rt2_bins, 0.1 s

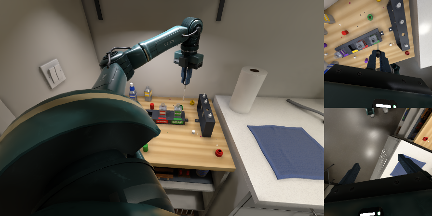R 401 -111 1240, 0 0 -100, 0 100 0, 110. L 452 520 1126, 0 0 -100, 33 -94 0, 12. Base. Head 60 38. Camera 72 75 1416, 40 68 -61, 87 -50 0

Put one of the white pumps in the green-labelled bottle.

0 128 128 128 128 128 128 0 126 130 124 127 128 133 234 128 128 128 128 128
